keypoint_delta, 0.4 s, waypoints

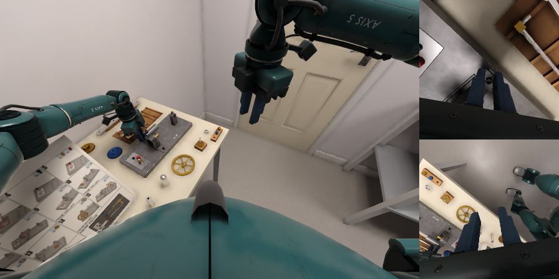R 94 250 289, -1 100 -1, 47 -1 -88, 28. L -309 553 475, 8 100 0, -6 1 100, 13. Base. Head 0 50. Camera 593, 0 77 64, 100 0 0

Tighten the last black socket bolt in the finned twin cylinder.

R500500500500500500500500500 L501500505507500480491500508 B500500500
